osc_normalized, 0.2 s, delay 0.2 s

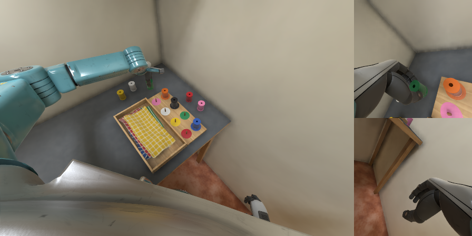R 201 -268 663, 10 0 -100, 100 0 10, 34, tips 15 22 125, 21 71 125, 4 71 126. L 593 293 872, 0 0 -100, -93 -37 0, 27, tips 15 -25 124, 21 -68 125, 4 -66 126. Base. Camera 128 19 1366, 51 15 -85, 27 -96 0

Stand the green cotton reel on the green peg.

[0.000, 0.000, 0.000, 0.000, 0.000, 0.000, 0.29, 0.000, 0.000, 0.000, 0.000, 0.000, 0.000, 0.000, 0.000, 0.000, -0.045, -0.106, 0.014, 0.000, 0.000, 0.000, 0.74, 0.000, 0.000, 0.000, 0.000, 0.000, 0.000, 0.000, 0.000, 0.000, 0.000, 0.000, 0.000]
